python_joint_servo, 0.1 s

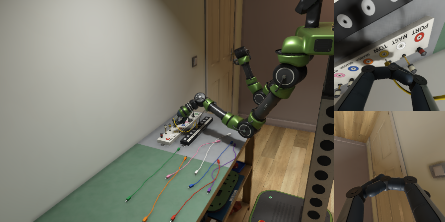R joints 15 29 125 -68 -111 -81, 539 -508 1142, 57 -63 -53, 78 62 9, 0, tips 0 -17 145, 12 -21 97, -12 20 147. L joints -13 23 89 -49 -72 -100, 727 179 880, 51 5 -86, 42 86 30, 0, tips 0 9 146, 12 21 98, -12 -11 144. Torso joints 544. Base. Camera -52 1500 1624, 50 -78 -39, -85 -52 -7
right.servo_j([0.259, 0.508, 2.189, -1.190, -1.932, -1.412])
right.gripper.move(0.000)
right.move_thumb(0.000, -0.017, 0.145)
right.move_index(0.012, -0.021, 0.097)
right.move_middle(-0.012, 0.020, 0.147)
left.servo_j([-0.220, 0.403, 1.561, -0.850, -1.263, -1.748])
left.gripper.move(0.000)
left.move_thumb(0.000, 0.009, 0.146)
left.move_index(0.012, 0.021, 0.098)
left.move_middle(-0.012, -0.011, 0.144)
torso.move(0.544)
base.move(0.000, 0.000, 0.000)

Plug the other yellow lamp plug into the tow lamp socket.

right.move_middle(-0.012, 0.019, 0.146)
left.servo_j([-0.220, 0.401, 1.543, -0.853, -1.247, -1.753])
left.move_thumb(0.000, -0.003, 0.141)
left.move_middle(-0.012, 0.008, 0.135)
